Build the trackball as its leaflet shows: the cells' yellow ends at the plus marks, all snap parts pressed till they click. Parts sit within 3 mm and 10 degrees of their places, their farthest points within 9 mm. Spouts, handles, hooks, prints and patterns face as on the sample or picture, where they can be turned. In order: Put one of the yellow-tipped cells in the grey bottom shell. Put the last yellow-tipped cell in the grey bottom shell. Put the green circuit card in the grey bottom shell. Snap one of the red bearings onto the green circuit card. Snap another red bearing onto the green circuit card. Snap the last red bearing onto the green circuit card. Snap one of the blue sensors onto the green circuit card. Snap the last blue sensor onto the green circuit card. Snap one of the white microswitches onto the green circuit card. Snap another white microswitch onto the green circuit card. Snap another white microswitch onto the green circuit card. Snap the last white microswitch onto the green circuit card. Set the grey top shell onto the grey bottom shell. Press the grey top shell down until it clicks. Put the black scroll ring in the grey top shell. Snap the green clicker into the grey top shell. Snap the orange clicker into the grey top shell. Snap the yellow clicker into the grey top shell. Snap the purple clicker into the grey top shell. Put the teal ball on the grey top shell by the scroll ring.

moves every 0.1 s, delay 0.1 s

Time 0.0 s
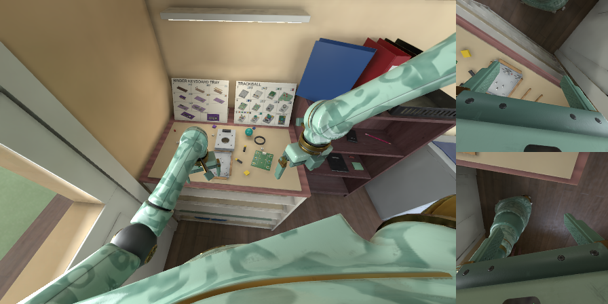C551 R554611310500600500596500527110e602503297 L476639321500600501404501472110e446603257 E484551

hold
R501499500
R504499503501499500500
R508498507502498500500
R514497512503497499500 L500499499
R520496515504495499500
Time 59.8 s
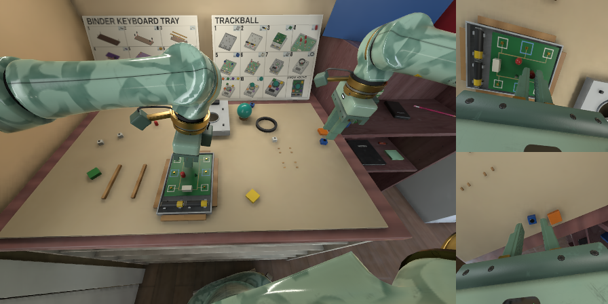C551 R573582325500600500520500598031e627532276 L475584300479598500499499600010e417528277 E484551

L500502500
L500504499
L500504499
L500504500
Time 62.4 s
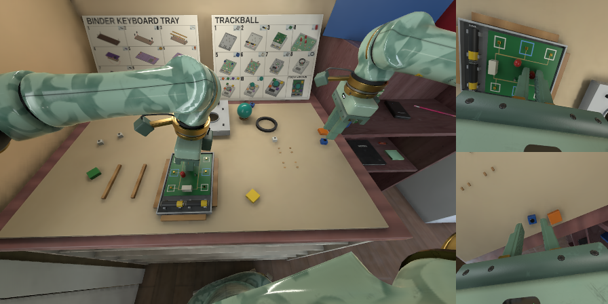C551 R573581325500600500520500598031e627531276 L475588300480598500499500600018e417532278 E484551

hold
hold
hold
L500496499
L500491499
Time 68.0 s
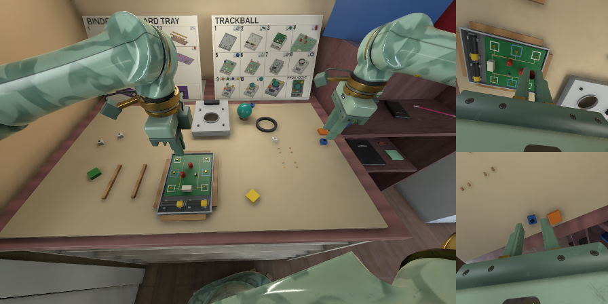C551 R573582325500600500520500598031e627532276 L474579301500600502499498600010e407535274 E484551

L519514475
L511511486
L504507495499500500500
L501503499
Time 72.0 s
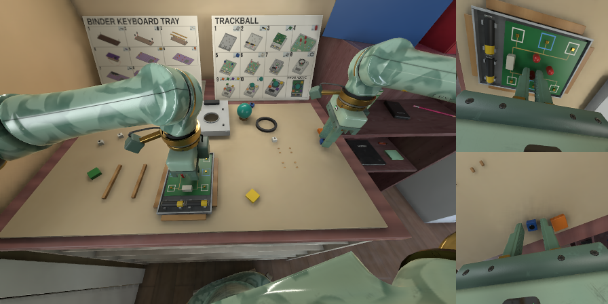C551 R574591325500600499520501598031e627534276 L480588294500600500499500600010e409540275 E484551

R500500500
R500500500500500500469 L500500500500500500510
L500500500500500500506
hold
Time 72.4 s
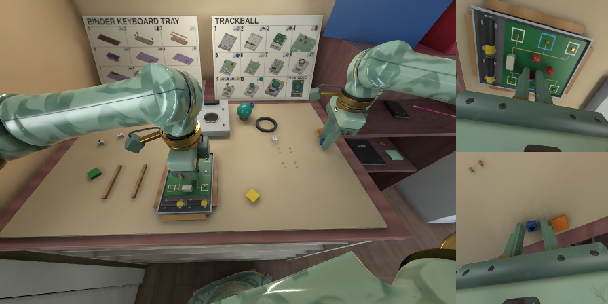C551 R574591325500600499520501598017e627534276 L480588294500600500499500600016e409540275 E484551

hold
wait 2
R500496500 L500496499
R499492499 L500491499
R494485497 L499484500e499491500
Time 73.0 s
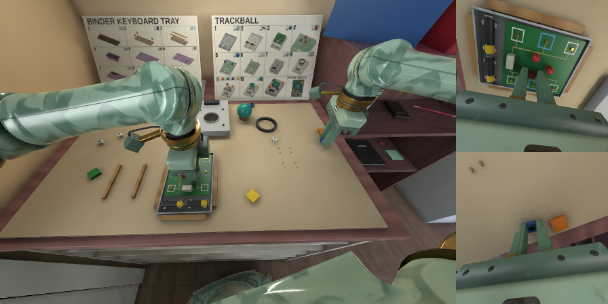C551 R574589324500600499520501598017e627534276 L480585294500600500499500600016e409538275 E484551

R486480495500499500500 L496479502501499500511e498489499
R472483491500498500500 L485482508500497500500e491490495
R459489486500497500500 L474488514500494500500e482492490
R451495484500496500500 L463495520500491500500e477498487
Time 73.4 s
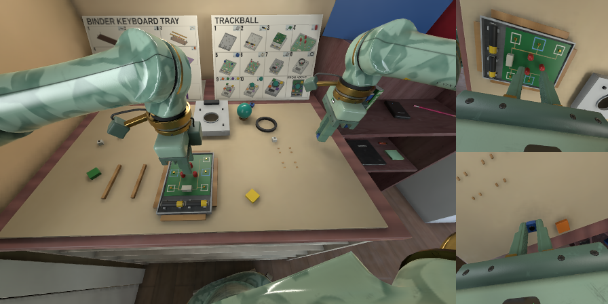C551 R560582320501600499516500599017e623528282 L471579299500600501492499600027e405534273 E484551

R449498483499496500500 L456498524500489500500e475503485
R448500483499496501500 L453499525500488500500
R448500483500497501500 L453500525500488500500
R448500483500496501500 L453500526500488500500
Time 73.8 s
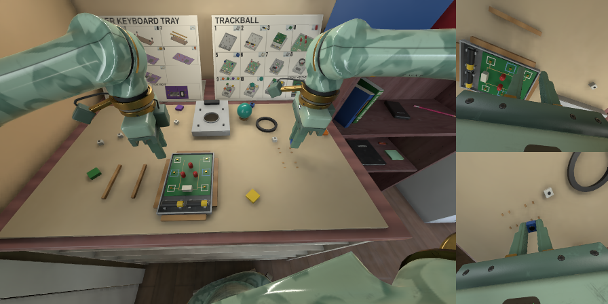C551 R540582314501600499512501599017e609520295 L453579309500600500476500597027e395535266 E484551

R448500483500496501500e456483526 L453500526501488500500
R448500483500497501500e453483523 L453500526501488500500
R448499483500497501500 L453499526501488500500
R448499483500496501500 L454499526501488501500
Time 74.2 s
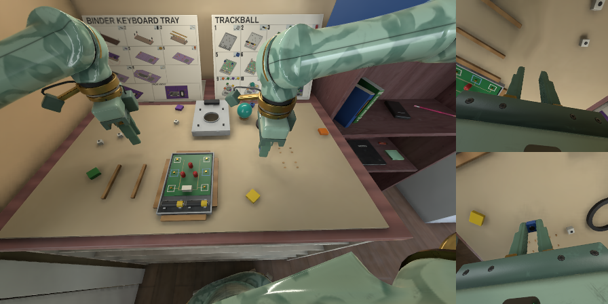C551 R514582306501600499505500600017e587513305 L430579322501600500457500590027e390537262 E484551

R448500483500496501500 L455500525501488501500
R447501484500496501500 L462502521501490500500
R449502484499497501500 L471504516500493500500
R457504486499497501500 L484505509500496501500
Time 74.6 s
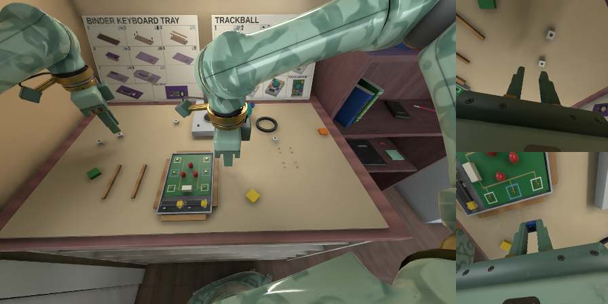C551 R495582300502600499501501600017e563510310 L416580330501600500446501584027e391538262 E484551

R468506490 L495505503
R482505494500499502500 L501503501
R492503497 L501501500
hold
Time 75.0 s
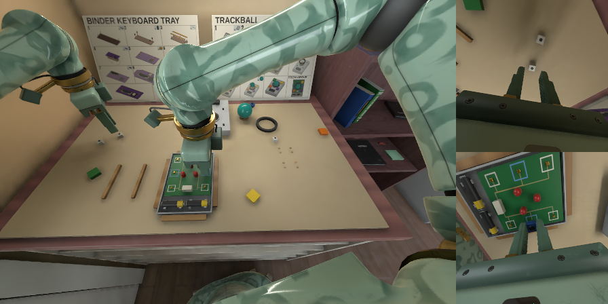C551 R485585297500600499498501600017e554511310 L414582331500600500445500583027e391539263 E484551

R500500500
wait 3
R500500500
R500501500501499500500
R501503500
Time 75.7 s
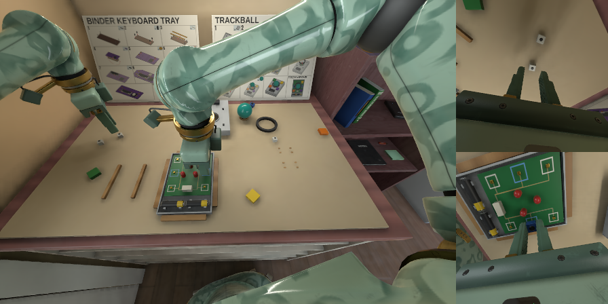C551 R485585297500600499498501600017e554512310 L414582331500600500445500583027e391539263 E484551

R501504499
R500503499
R500503500
R500503500
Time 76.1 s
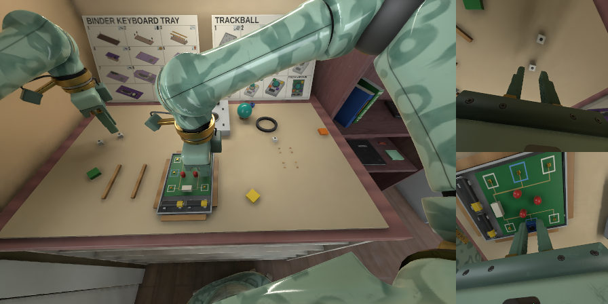C551 R485587297500600500497500600017e554513311 L414582331500600500445500583027e391539263 E484551

R500503499
R500504499
R501505499
R501507500
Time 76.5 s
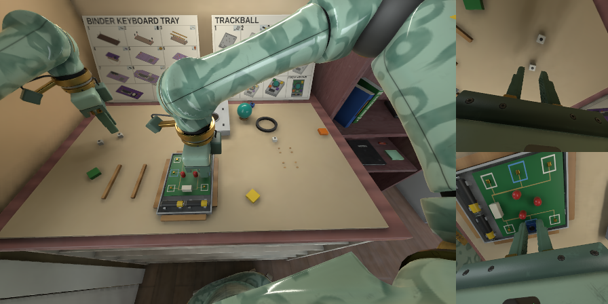C551 R485588297500600500498500600017e553514311 L414582331500600500445500583027e391539263 E484551

R501510500
R500511499
hold
hold
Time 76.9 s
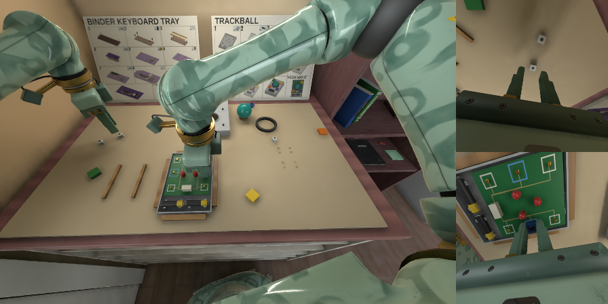C551 R485588297500600500498500600017e553514311 L414582331500600500445500583027e391539263 E484551

R500510499
R500506499
R500501499
R500499499
R500497499
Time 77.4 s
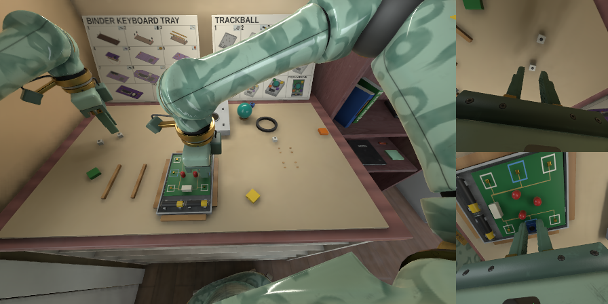C551 R485588297500600500498500600017e553513311 L414582331500600500445500583027e391539263 E484551

R500496499500500500500
hold
hold
hold
R500500500
